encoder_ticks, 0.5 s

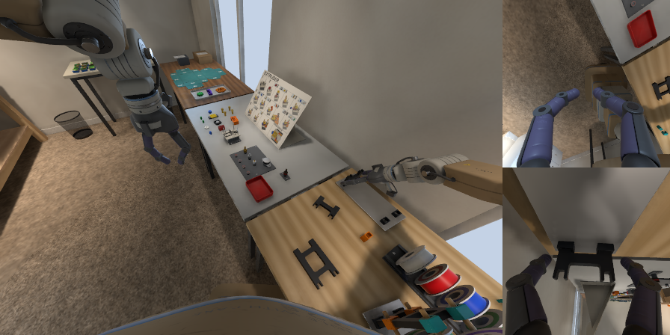R joints 75 46 -113 50 -19 20 -8, 572 -439 828, 52 26 -81, -46 89 -1, 110, tips 0 -63 146, 0 63 147. L joints 134 20 -126 99 -66 37 -106, 403 216 1092, 0 0 -100, 0 -100 0, 20, tips 0 19 146, 0 -18 147. Torso joints 538. Base. Camera 99 1 1406, 67 2 -74, 3 -100 0
2900,2572,762,2616,1829,2270,1961,110,0,-63,146,0,63,147,3578,2277,616,3173,1302,2471,840,20,0,19,146,0,-18,147,538,0,0,2048

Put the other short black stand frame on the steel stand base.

2974,2693,810,2945,1695,1989,2147,109,0,-63,146,0,63,147,3578,2277,616,3173,1302,2470,839,20,0,18,146,0,-18,147,538,0,0,2048
